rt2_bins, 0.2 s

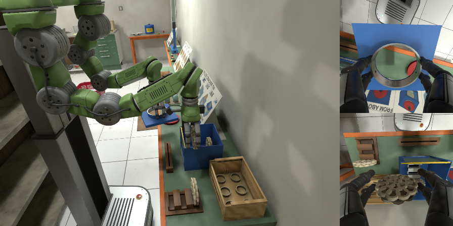R 515 -148 208, 0 0 -100, -13 99 0, 94, tips 18 -55 147, 18 55 147, -18 56 146, -18 -56 146. L 342 146 157, 0 0 -100, -38 92 0, 96, tips 18 55 147, 18 -57 148, -18 -57 148, -18 55 148. Base. Camera 504 -793 699, -9 86 -51, 100 6 -6

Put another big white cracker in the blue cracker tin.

0 140 161 131 128 128 128 65 128 128 128 128 128 128 128 128 128 128 128 128 128 128 128 128 128 128 91 128 128 128 128 128 128 128 128 128 128 128 128 128 128 128
